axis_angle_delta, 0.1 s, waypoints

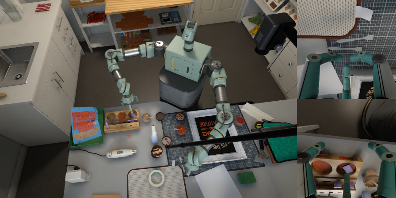R 447 -262 43, 2 6 -100, -25 97 5, 121, tips 0 -67 147, 58 34 147, -60 37 146. L 633 343 35, 0 0 -100, -39 -92 0, 21, tips 0 18 133, 16 -9 132, -16 -9 132. Base. Camera 945 308 1280, -43 -33 -84, -52 85 -7

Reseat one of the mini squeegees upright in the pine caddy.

right position: 0.6 1.5 1.3; rotation: -0.95 0.22 0.20 1.1; gripper: 11.9; thumb: 0.0 0.1 0.0; index: 0.0 -0.1 0.0; middle: 0.2 -0.3 0.0
left position: 0.0 0.0 0.0; rotation: 0.57 -0.20 0.79 0.6; gripper: 2.1; thumb: 0.0 0.0 0.0; index: 0.0 0.0 0.0; middle: -0.1 0.0 0.0
base: 0.0 0.0 0.0
